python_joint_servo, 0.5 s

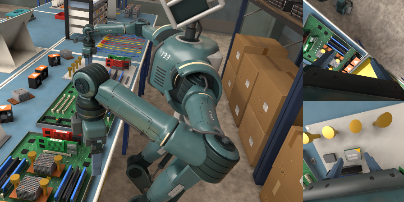R joints 77 76 -86 74 -91 82 8, 441 -552 44, 0 0 -100, -17 -99 -1, 64. L joints 103 85 -82 114 -80 108 -134, 351 408 219, 0 0 -100, -26 97 0, 110. Torso joints 369. Base. Camera 312 913 679, -16 -85 -50, -99 12 12
right.servo_j([1.351, 1.318, -1.493, 1.287, -1.580, 1.424, 0.141])
right.gripper.move(0.064)
left.servo_j([1.791, 1.477, -1.430, 1.981, -1.398, 1.891, -2.346])
left.gripper.move(0.110)
torso.move(0.369)
base.move(0.000, 0.000, 0.000)

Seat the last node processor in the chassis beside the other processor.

right.servo_j([1.315, 1.307, -1.504, 1.280, -1.581, 1.376, 0.178])
